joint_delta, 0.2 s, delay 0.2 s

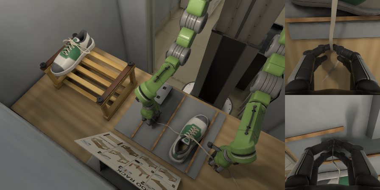R joints 0 8 25 74 59 -136 -117, 530 -167 31, 0 14 -99, -98 18 2, 0, tips 18 -3 143, 18 9 143, -18 6 144, -18 -6 144. L joints 3 -1 60 37 48 -118 35, 548 187 34, 0 -14 -99, -100 5 0, 0, tips 19 4 144, 18 -8 145, -18 -21 147, -18 21 147. Torso joints 748. Base. Camera 880 50 1024, -39 -30 -87, -55 84 -4

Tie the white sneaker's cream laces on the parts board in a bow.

R500501500499500499500500t500507496i500488495m500494497r500506497 L520499495505473499477500t500498499i500507497m500500500r500500500 B500500500
